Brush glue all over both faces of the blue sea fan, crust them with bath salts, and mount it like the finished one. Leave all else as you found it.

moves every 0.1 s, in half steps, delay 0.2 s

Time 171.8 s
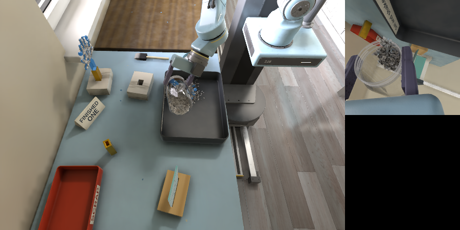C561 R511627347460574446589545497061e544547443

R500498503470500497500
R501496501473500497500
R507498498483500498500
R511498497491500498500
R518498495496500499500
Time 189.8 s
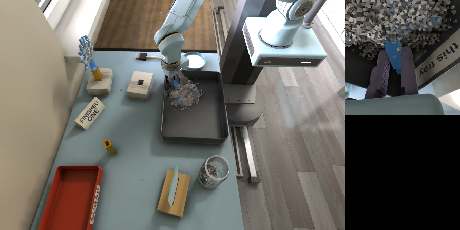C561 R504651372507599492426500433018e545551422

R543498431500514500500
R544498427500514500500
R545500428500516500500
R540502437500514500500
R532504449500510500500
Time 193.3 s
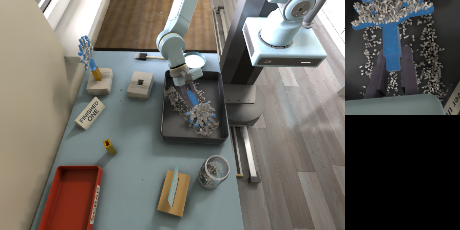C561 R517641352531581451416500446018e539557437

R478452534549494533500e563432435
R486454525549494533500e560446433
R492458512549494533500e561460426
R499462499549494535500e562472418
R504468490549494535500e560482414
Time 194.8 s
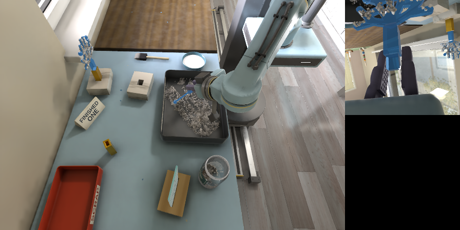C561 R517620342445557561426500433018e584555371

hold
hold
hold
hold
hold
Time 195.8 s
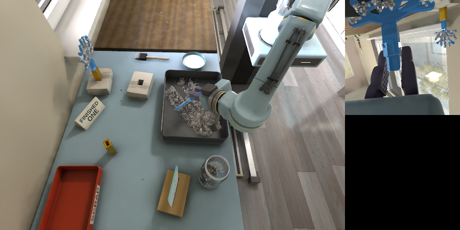C561 R518620339441550564427500432017e586558368

R498498506491500492500
R494496513482500484500
R493496520472500475500
R490494526464500468500e452444575
R490494529460500464500
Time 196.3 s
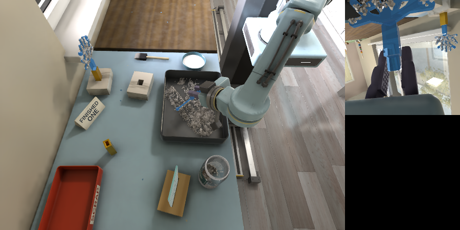C561 R518620341444557560427500432017e584554372

R491500532459500461500
R489504533459500461500
R488510535458500463500
R488516538457500461500
R488522538457500461500
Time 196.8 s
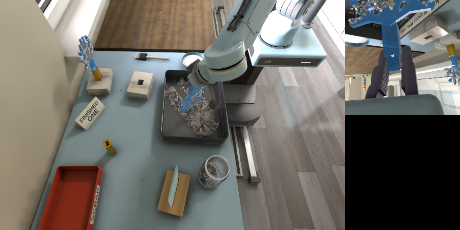C561 R515619348469589533427500432017e571541394

R487530539457500461500
R487538539458500460500
R487546542458500460500e425542602
R487552539458500463500e424556601
R487556539461500465500e429570595
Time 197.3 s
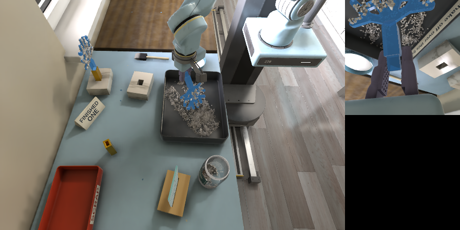C561 R512626358504600495427500432017e555540419

R487556536469500472500e443568576
R488550532482500484500e465552549
R489540525497500497500
R488534519510500509500
R488530516519500517500
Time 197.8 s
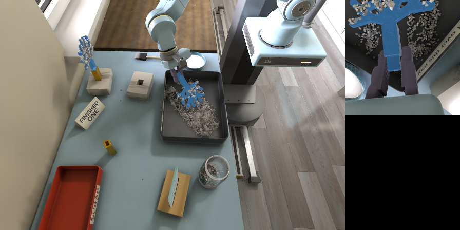C561 R508640368530589467426500432017e539556440

R488528513521500519500
R488524513521500519500
R488522513521500519500
R491518510519500517500
R492516509519500514500
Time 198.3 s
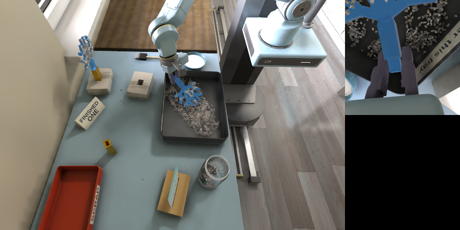C561 R504648373516597482426499432017e541554432

R493514507515500513500
R495510506510500509500
R496504504507500507500
hold
hold
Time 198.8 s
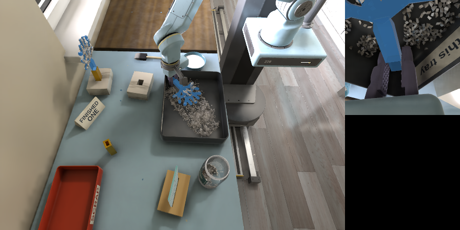C561 R502652375505600494427500432017e544552426

hold
R500502500
hold
R500504500
hold
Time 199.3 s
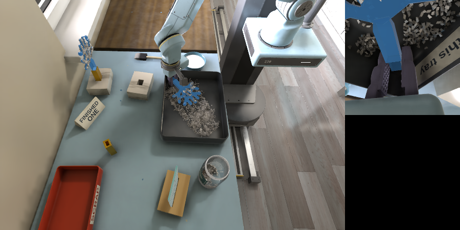C561 R502652375504600495426500432017e544552425

hold
hold
hold
hold
hold
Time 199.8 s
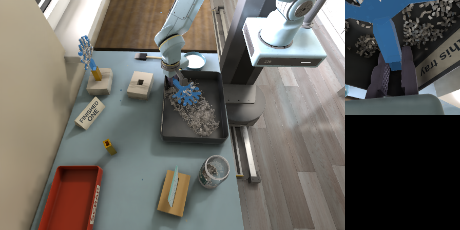C561 R502652375504600495426500432017e544552425

hold
hold
hold
hold
hold
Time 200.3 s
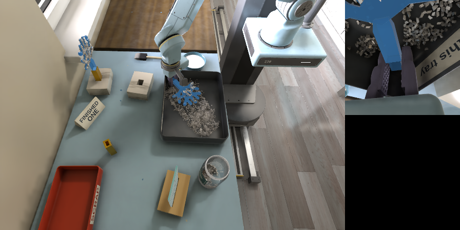C561 R502652375504600495426500432017e544552425

hold
hold
hold
hold
hold
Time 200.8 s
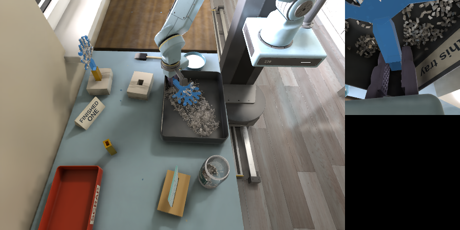C561 R502652375504600495426500432017e544552425

hold
hold
hold
hold
hold
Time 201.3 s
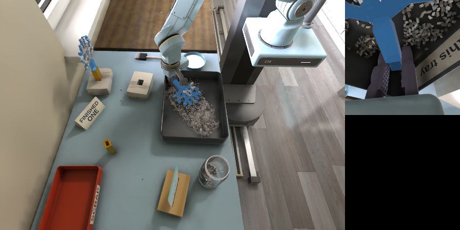C561 R502652375504600495426500432017e544552425

hold
hold
hold
hold
hold
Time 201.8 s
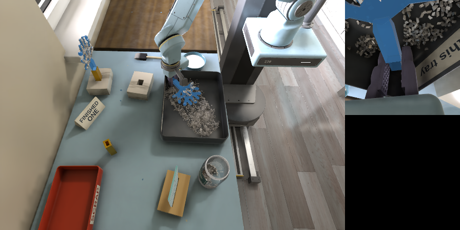C561 R502652375504600495426500432017e544552425

hold
hold
hold
hold
hold
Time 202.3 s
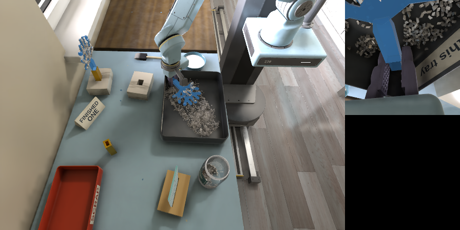C561 R502652375504600495426500432017e544552425

hold
hold
hold
hold
hold
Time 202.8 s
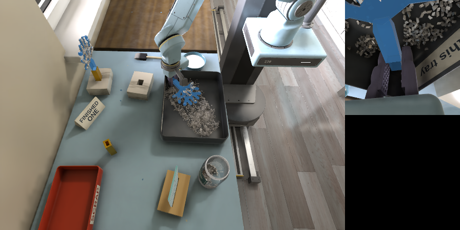C561 R502652375504600495426500432017e544552425

hold
hold
hold
hold
hold
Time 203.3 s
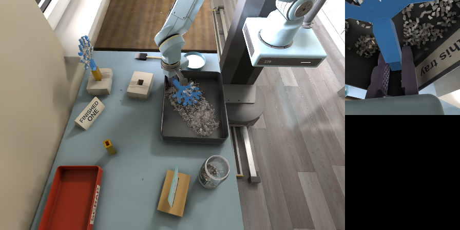C561 R502652375504600495426500432017e544552425

hold
hold
hold
hold
hold
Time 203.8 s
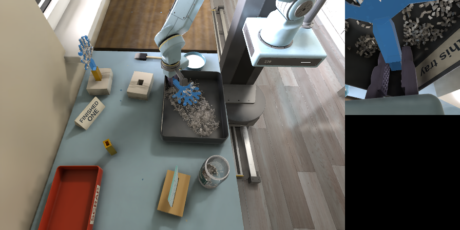C561 R502652375504600495426500432017e544552425

hold
hold
hold
hold
hold
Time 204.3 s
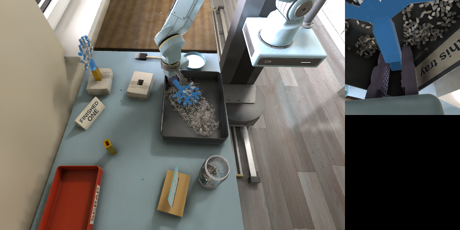C561 R502652375504600495426500432017e544552425

hold
hold
hold
hold
hold
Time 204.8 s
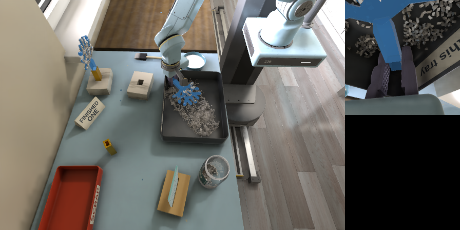C561 R502652375504600495426500432017e544552425

hold
hold
hold
hold
hold
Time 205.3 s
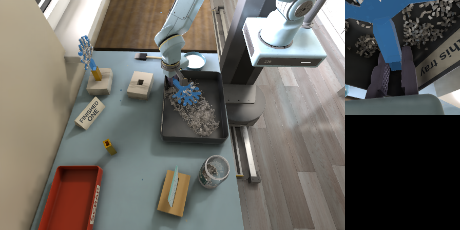C561 R502652375504600495426500432017e544552425

hold
hold
hold
hold
hold
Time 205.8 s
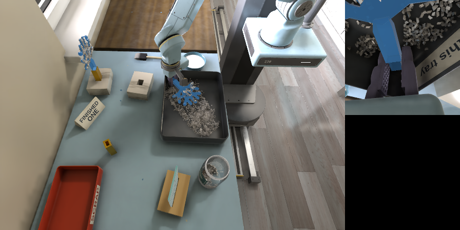C561 R502652375504600495426500432017e544552425

hold
hold
hold
hold
hold
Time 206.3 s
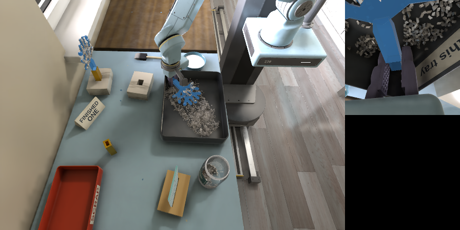C561 R502652375504600495426500432017e544552425

hold
hold
hold
hold
hold
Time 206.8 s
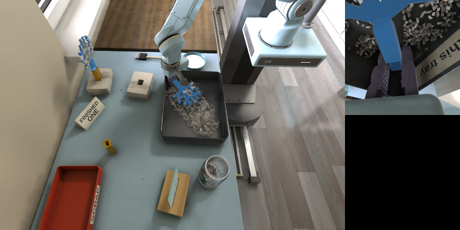C561 R502652375504600495426500432017e544552425

hold
hold
hold
hold
hold
